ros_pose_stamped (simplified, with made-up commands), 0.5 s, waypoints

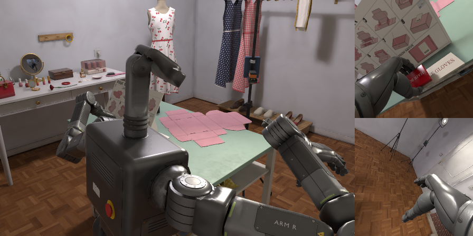R 458 -274 1044, 25 -9 -97, 91 -33 26, 96, tips 15 -12 123, 21 106 124, 4 106 125, -13 107 122, -28 104 102. L 235 730 867, 0 -1 -100, -99 -15 0, 50, tips 16 -14 124, 21 -79 125, 4 -78 125, -12 -78 122, -27 -75 109. Base. Camera -287 -644 1516, 53 76 -37, 82 -57 0
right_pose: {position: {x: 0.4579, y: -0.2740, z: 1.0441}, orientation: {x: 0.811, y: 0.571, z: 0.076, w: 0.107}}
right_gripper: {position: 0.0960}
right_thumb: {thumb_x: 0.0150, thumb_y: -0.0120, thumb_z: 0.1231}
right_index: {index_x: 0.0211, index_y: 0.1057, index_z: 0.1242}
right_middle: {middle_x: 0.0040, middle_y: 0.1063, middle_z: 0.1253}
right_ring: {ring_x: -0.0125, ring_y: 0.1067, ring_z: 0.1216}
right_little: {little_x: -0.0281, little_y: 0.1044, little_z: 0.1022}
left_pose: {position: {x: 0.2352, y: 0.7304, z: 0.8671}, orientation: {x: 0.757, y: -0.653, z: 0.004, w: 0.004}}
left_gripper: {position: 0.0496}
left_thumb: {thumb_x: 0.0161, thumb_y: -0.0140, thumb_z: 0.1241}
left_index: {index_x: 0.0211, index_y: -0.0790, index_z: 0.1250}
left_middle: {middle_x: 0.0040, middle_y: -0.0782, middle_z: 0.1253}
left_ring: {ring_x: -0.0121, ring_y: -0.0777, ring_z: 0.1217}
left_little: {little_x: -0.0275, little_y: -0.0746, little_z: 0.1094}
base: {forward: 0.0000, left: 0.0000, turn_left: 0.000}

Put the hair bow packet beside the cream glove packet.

right_pose: {position: {x: 0.4579, y: -0.2739, z: 1.0441}, orientation: {x: 0.811, y: 0.570, z: 0.076, w: 0.107}}
right_thumb: {thumb_x: 0.0149, thumb_y: -0.0120, thumb_z: 0.1231}
left_pose: {position: {x: 0.2307, y: 0.8050, z: 0.8338}, orientation: {x: 0.764, y: -0.645, z: 0.002, w: 0.000}}
left_gripper: {position: 0.0350}
left_thumb: {thumb_x: 0.0158, thumb_y: -0.0276, thumb_z: 0.1224}
left_index: {index_x: 0.0209, index_y: -0.0718, index_z: 0.1251}
left_middle: {middle_x: 0.0041, middle_y: -0.0732, middle_z: 0.1244}
left_ring: {ring_x: -0.0119, ring_y: -0.0759, ring_z: 0.1216}
left_little: {little_x: -0.0274, little_y: -0.0744, little_z: 0.1094}
base: {forward: -0.0001, left: 0.0001, turn_left: 0.000}
